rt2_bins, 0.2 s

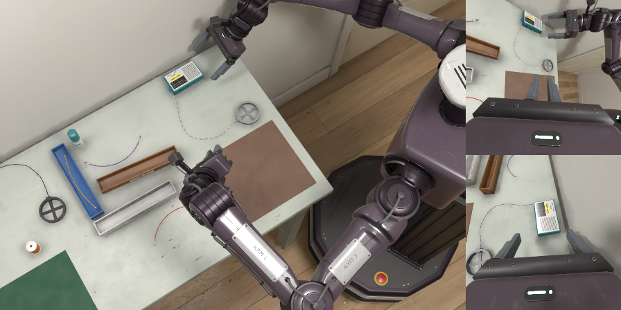R 689 61 60, 33 61 -72, 88 -48 0, 96. L 495 312 177, 28 -71 -65, -44 -69 57, 16. Base. Camera 172 728 1611, 18 -29 -94, -85 -53 0

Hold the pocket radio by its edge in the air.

0 130 130 126 128 128 128 32 129 126 128 127 130 128 219 128 128 128
